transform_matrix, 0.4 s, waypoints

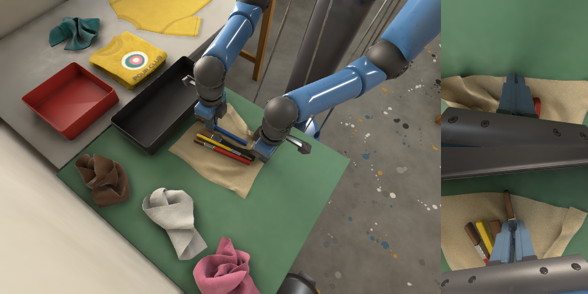R 424 -127 826, 0 0 -100, -99 -10 0, 10. L 414 68 813, 1 0 -100, 100 0 1, 3. Base. Camera 763 158 1503, -38 -28 -88, -60 80 1
right matrix: 0.101 -0.995 0.005 0.424 -0.995 -0.101 0.003 -0.127 -0.002 -0.005 -1.000 0.826; gripper: 0.010
left matrix: 0.002 1.000 0.010 0.414 1.000 -0.002 0.001 0.068 0.001 0.010 -1.000 0.813; gripper: 0.003
base: 0.000 0.000 0.000

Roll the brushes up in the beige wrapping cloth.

right matrix: 0.101 -0.995 0.003 0.425 -0.995 -0.101 0.003 -0.134 -0.003 -0.004 -1.000 0.826; gripper: 0.008
left matrix: 0.002 1.000 0.008 0.413 1.000 -0.002 0.003 0.069 0.003 0.008 -1.000 0.806; gripper: 0.007
